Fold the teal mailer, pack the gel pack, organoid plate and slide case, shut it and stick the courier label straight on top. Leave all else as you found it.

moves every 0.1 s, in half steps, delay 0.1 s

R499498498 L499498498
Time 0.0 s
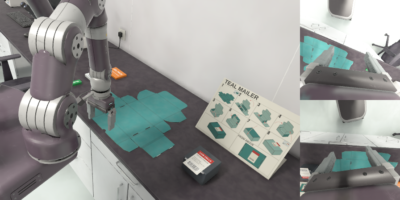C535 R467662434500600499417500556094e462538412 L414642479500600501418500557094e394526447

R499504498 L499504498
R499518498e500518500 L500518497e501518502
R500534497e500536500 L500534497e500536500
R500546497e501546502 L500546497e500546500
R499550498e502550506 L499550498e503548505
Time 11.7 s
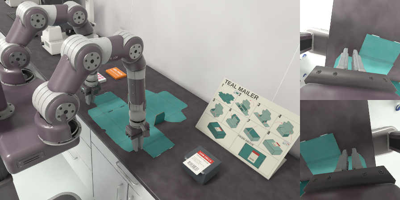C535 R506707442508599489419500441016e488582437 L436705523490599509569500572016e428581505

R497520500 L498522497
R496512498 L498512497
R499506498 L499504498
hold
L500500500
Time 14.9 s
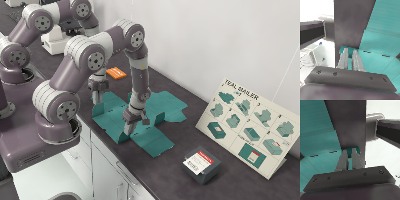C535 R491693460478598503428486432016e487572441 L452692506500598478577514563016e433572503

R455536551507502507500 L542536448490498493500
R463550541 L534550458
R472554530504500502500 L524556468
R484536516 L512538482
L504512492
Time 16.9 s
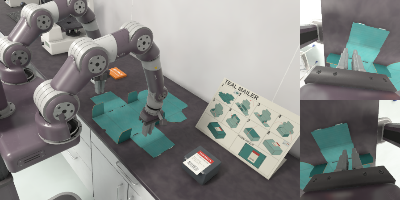C535 R519690451493600498422493437016e497572432 L448689535497600493572507569016e426573514

R593524468488506479500 L481524597523496508500
R587532467488504479500 L480534593523496508500
R566554472491504484500 L483556569516496506500
R541572478496502491500 L484572543510498503500
R518564487 L489562520
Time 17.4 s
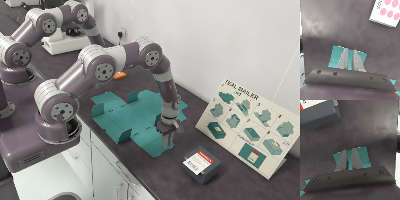C535 R540701444507599489419499441016e505587431 L443700557490599508569501572016e425588522

R505538497 L496538505
R499520498 L499520498
R499512498 L499512498
R499506498 L499506498
R500502500
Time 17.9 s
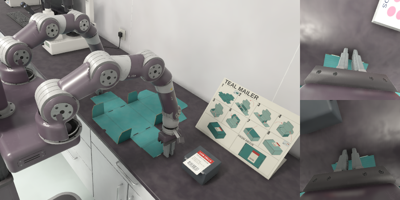C535 R541710443508599489419500441016e507592431 L442708559490599510569500572016e426593523

hold
hold
R493502507 L503502490
R487500516 L508500484
R487500516 L508500484
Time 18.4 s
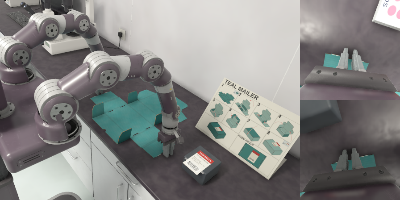C535 R540710445508599488419500441016e506592432 L443708557490599510569500572016e427593523

R490500510500500503500 L505500489498500501500
R493498505493500510500 L503498493491500509500
R493496505486500518500 L503496493483500517500
R493494505487500519500 L505494494483502517500
R493492505492496516500 L504492492485506513500
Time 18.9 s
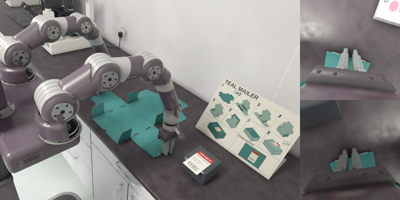C535 R540709446500598480420487441016e506596435 L444708557480598503569512571016e429596523

R492488506498486511500 L504490492489514505500
R493486507503478508500 L507486493492522496500
R490482507512486504500 L507480490494514487500
R487478509520498503500 L508476487493502480500
R484468512523506501500 L510468483498494477500
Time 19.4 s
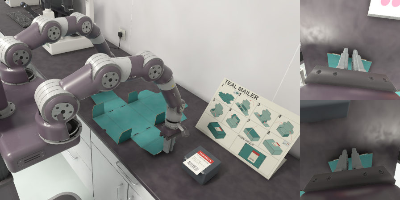C535 R540705446497599484428487432016e506592433 L445703557484599499577513562016e427592523

R479462515522508497500 L512462479501492477500
R478462518522506497500 L515462477501494480500
R476460522521502502500 L519460474495496479500
R467450533523500511500 L528448463485498479500
R456436546526500519500 L540436452478500476500
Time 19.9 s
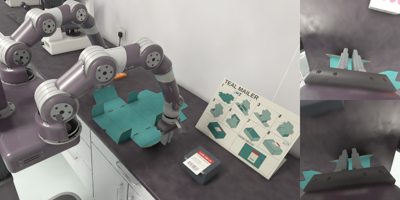C535 R535694452496600504425500434016e503578429 L449692551503600496575500566016e423579520

R448434554524500520500 L549436441478500479500
R442442561519500516500 L552442436481500484500
R440454567513500511500 L558452429487500489500
R438464571507500507500 L561464427491500494500
R436478572 L561478427
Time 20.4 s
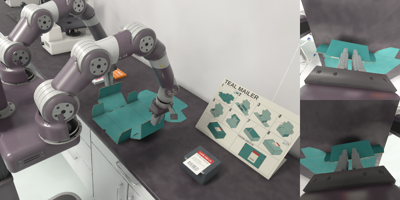C535 R520680469485597517425500434016e495568433 L464679534515597483575500566016e426569512

R434490574 L562492424
R433506572 L562506424
R440514567 L556516431
R461512542 L533512457
L510504483
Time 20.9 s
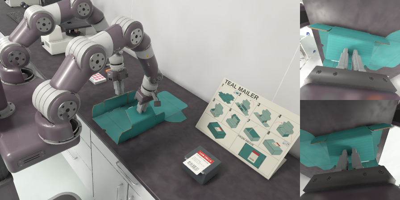C535 R505681486485597517425500434016e486570443 L479680516515597482575500566016e435570502

hold
hold
hold
R496456491 L497456502
R491414477 L493418497
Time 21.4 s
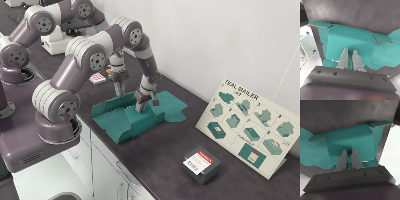C535 R505678486484597518425500434016e485567442 L479677517516597481575500566016e434568501

R475414454495500496500 L488424466503500500500
R457444432488500494539 L484460433502500503519
R446484421480498489500 L485498413504502509500
R444520417474498484540 L488530410508502514534
R452552426471500484540 L486554419512502516500
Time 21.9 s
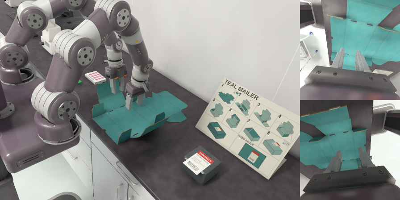C535 R494668468493600506425498434061e475553435 L476670500510598486575502566065e433558489

R464574439472500485533 L483570431512500516529
R481590460479498488500 L481582445509500516500
R494594477487498492500 L480588455508500514500
R500560490 L481590460508502511500
R499520496 L481584462505502507500
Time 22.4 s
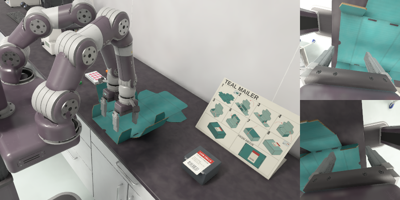C535 R490689459501599490425494434094e476566445 L472692485496600495575507565094e446573480

L487552475502500503500
L493516490
R497498500
L498498501
hold
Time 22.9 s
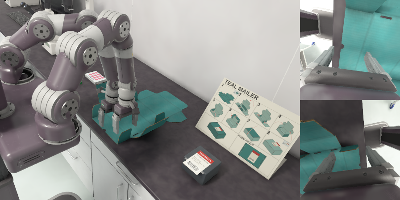C535 R490689459502599490425495434094e476566445 L471699482494600496575507566094e448578478

hold
hold
R498498501
hold
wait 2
R498512497 L501520502
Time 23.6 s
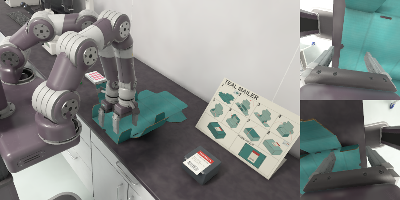C535 R490689459502599490425495434094e476566445 L471699482494600495575507566094e448578478

R498528497 L504540502
R499536498 L501540502
R499534498 L500528500
R499532498 L497520500
R499530498502500499494 L496516498
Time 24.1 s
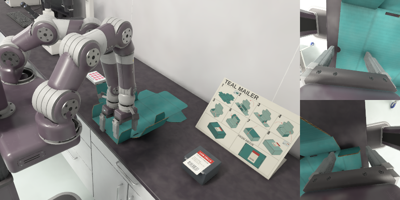C535 R490698459502599490425495434094e478574448 L472707483495600496575507566093e451585479

R498522497 L496516498
R500510500500500500494
R503502500
R503500500498500501494 L496514498
R504496502495500506500
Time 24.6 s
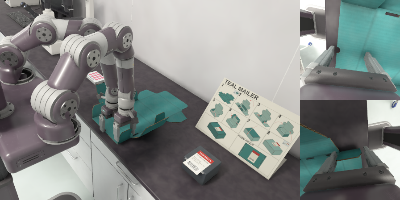C535 R490701458501599490425494434076e479577449 L472708483497600497575504566093e451585479

R506494505488500514494
R507492507484500519500
R510492510482500520494
R513494511482500520500
R514496512485500520500
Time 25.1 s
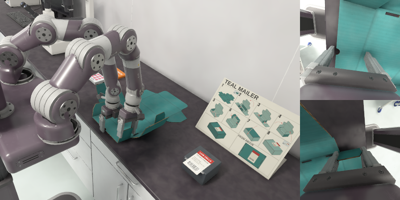C535 R491699460485596475428472437069e484581451 L472708483497600498575504566094e451585479

R514498512487500519500
R513498511487500516506
R509500509493500507500
R506502505498500501500
R509500509
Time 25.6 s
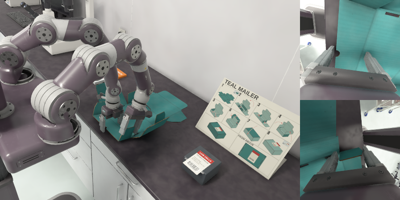C535 R493698461473590465432457441076e487588453 L472708483497600498575504566094e451586479

R514496512
R518492519507502495500
R522488521511502492504
R527486525517502486500
R530484528525502480503
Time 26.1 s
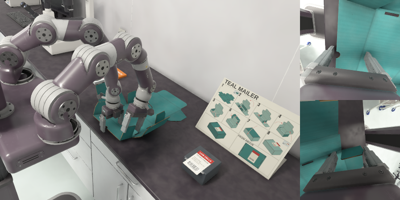C535 R496695464476593470430463439082e487584452 L472708483498600498575503566094e451586479

R534484534531502475500
R535482536535502473500
R538486537534502471500
R539494538532500472500
R539506538521500481500
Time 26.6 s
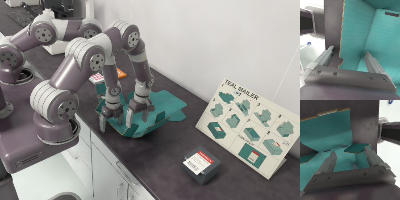C535 R504689472495600496425494434086e484572446 L472708483498600498575503566094e451586479

R538518537
R539526534
R535530529 L493510497
R520526515 L501494504
R504522502505500494500 L513478515496502505500
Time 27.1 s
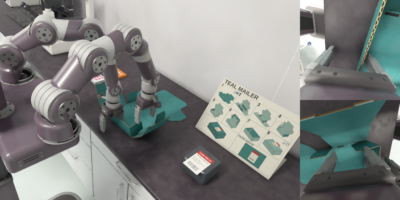C535 R512690480498600498425497434084e487578448 L472707483496600497575505566094e451585479

R497518495 L545478539502502499500
L567490556507502493500
L559504552505500494500
L543510536
L525514521
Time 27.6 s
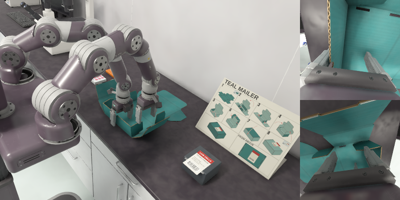C535 R513690481499600500425499434084e487577448 L485706495499600500576501566094e452589484

L513518511
L504518502502500499500
L499516498
L499516498
L499516498
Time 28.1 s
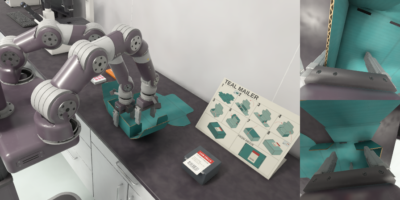C535 R512691480500600500425500434084e487578448 L487708496501600501575498566093e452592485

hold
hold
R506478498505500494504
R517450503508500487510
R540452525507500483500
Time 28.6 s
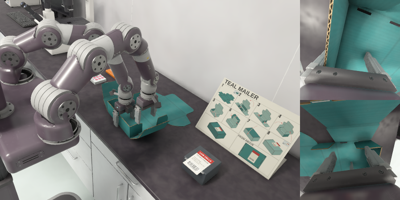C535 R514686480504600503425505434094e485573446 L487708496502600502575497566094e452592485

R558478547506500484500
R570494561503502483500
R569502559501502484500
R559522549500502490500
R547538535498500494500
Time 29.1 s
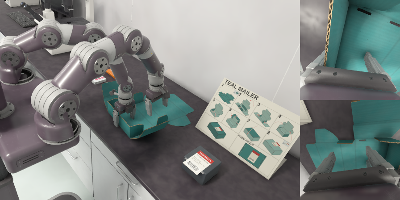C535 R530685494516599505425515435094e488582451 L487708496502600502575497566094e452592485

R528530519
hold
hold
hold
R500502500
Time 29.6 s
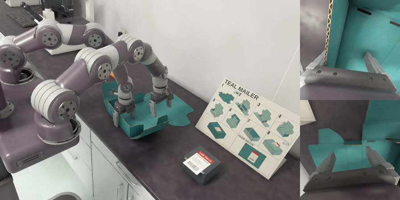C535 R533688496518598504426516435094e490588452 L487708496502600502575497566094e452592485

hold
R501502502
R502504503
hold
hold
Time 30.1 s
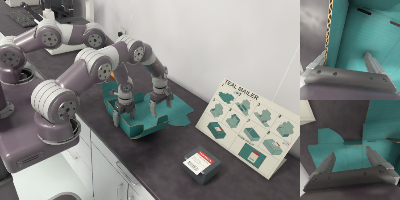C535 R533689497518598504426516435094e490589452 L487708496502600502575497566094e452592485

hold
R504514492498504504500
R508530487495508506500
R510538483493510507500
R510536483495510506500
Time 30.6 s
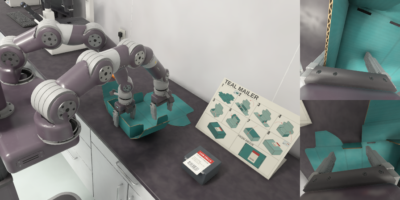C535 R535694494514599500422511438094e492595452 L487708496502600502575497566094e452592485

R508536484496510508500
R508534487496510508494
R506522491
R502508496498502501494
R500502500
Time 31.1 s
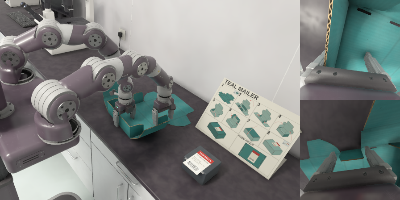C535 R536701491509600496418505443082e494603452 L487708496502600502575497566094e452592485

R500502500500500497494
R499498498506500491500
R496494498511500485494
R494492495515500480500
R491492491514500478494
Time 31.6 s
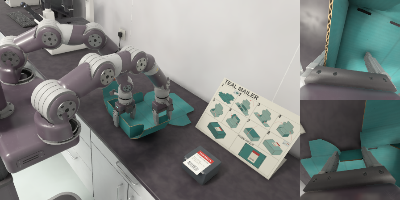C535 R536700491520598503419518444070e492595451 L487708496502600502575497566094e452592485

R487492489514500478500
R486496490514500478500e478472496
R483498493513500481500
R481500491511498485506
R484502492507498493500
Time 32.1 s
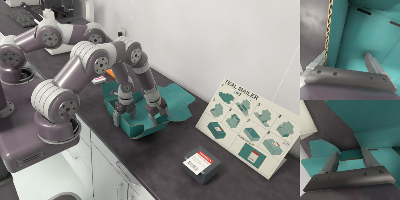C535 R533698490540590517426542448071e485590448 L488708497502600502575497566094e452592485

R490506493
hold
hold
R489502491
R484500487
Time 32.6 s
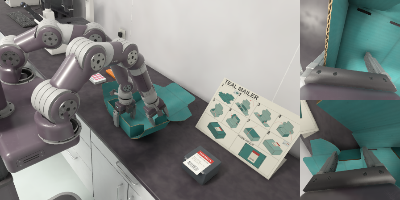C535 R533698489540590518426544449076e484590447 L488708497502600502575497566094e452592485

R477498485496500505500
R473496482494498512504
R469494478489498523500
R470490475485500528503
R465490471483498532500
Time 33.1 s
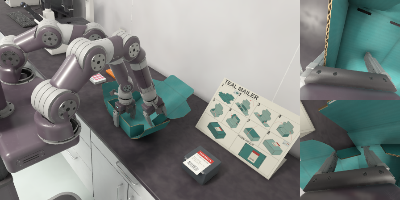C535 R527694486529595514422532446086e487581449 L488708497502600502575497566094e452592485

R463490472484498536500
R460492475483498539500
R458492476481498538500
R455496475481498536500
R457504474484500529500
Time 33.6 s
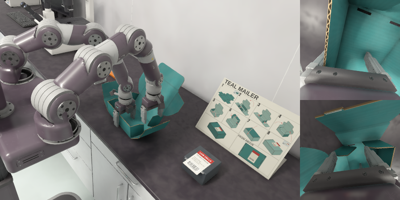C535 R518689481501600500418501443085e490577448 L488708497502600502575497566094e452592485

R463514475492500513500
R469522478500500500494
R478524483502500496500
R485520489502500496500
R486520490500500500494
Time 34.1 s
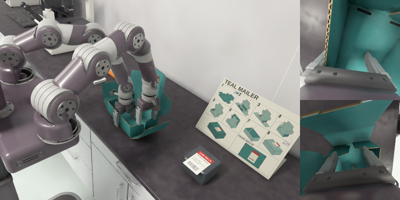C535 R513690477501600501418501443078e489575448 L488708497502600502575497566094e452592485

hold
R491518491498500501494
hold
R494516495
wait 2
L495468496497508502500
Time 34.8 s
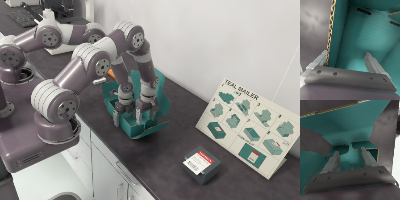C535 R512691477501600500418501443065e488575448 L488708497502600502575497566094e452592485

L495424496497514500500
L494394502501510492500
L487392509504498485500
L481408528505480479500
L476426546506464474500
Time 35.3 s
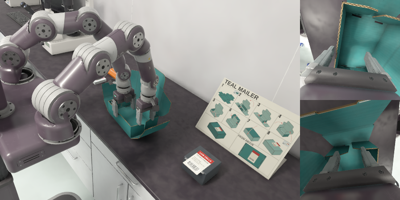C535 R512691477501600501418501443065e488574448 L486687498511599504577489563094e443570484

L472446561505454472500
Re501512502 L473460569502452472492e463460531
Re501512502 L475468572502452472500e471470535
L475472572503452473483
L472476571502452472500
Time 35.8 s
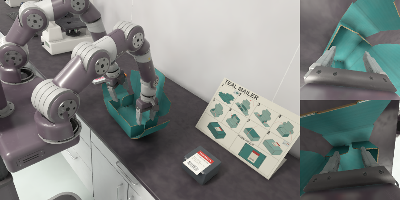C535 R512691477501600500418501443065e488574448 L479675515533593517538471588073e432559491

L471480570502452472487
L469486564501452470500
L468488559501452470486
L466490556500454468500
Re501512502 L465494557497454468489e486510535
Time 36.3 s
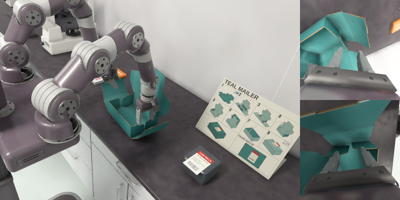C535 R512691477501600500418501443065e488574448 L471670532546582535488467594045e425559499

L463496568490456468500e479514547
L460500578485462472500e466516556
L460510582474468474500e458522565
Re501512502 L470522578467474477500e461528572
L492548550457482481500
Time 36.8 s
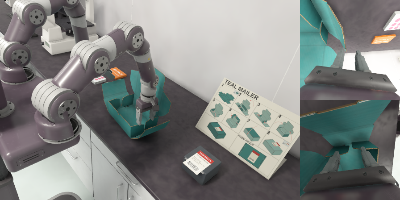C535 R512691477501600500418501443065e488575447 L461671552553575540450491586034e417564514

L511568519454488484500
L511548502470494489500
L505516497
hold
hold
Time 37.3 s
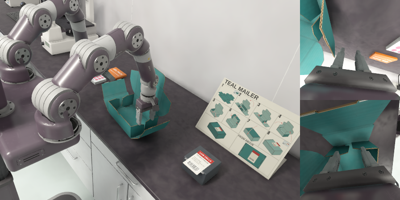C535 R512691477501600500418501443065e488575447 L462682557559577524444518581034e416572523

hold
hold
hold
L502500496
hold
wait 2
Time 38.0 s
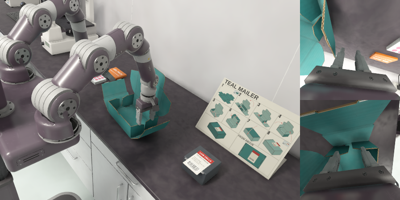C535 R512691477501600500418501443065e488575447 L462682557559577524444517581034e416573523

L511498480
L522494462498500501519
L532478448496500498500
L538466443494500495522
L542470435490500493500
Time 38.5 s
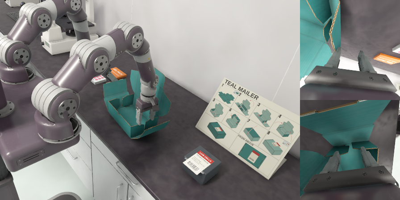C535 R512691477501600500418501443065e488575447 L468678548560577522444520580074e420568517

L546482433487500492516
L546498433486502490500
L546514433485502489500
L539532438485500489500
L535546446486500490489
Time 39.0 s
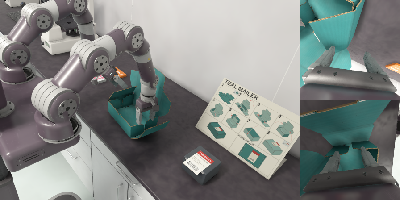C535 R512691477501600500418501443065e488575447 L481679530566574513446536576089e429571510

L529558455488504501500
L525562463495508513478
L514556475506508523500
L503548490515506528491
L495540503522504531500
